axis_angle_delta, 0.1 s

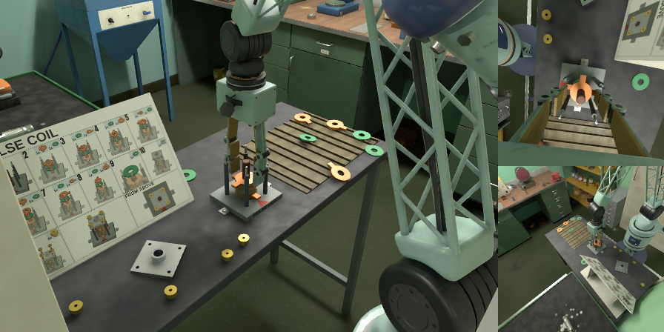R 534 -244 86, 0 0 -100, 98 -19 0, 73. Base. Camera 57 509 693, 44 -71 -55, -85 -53 0

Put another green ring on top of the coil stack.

position: 0.0 0.0 2.7; rotation: 0.49 0.87 -0.02 0.1; gripper: 7.4
base: 0.0 0.0 0.0
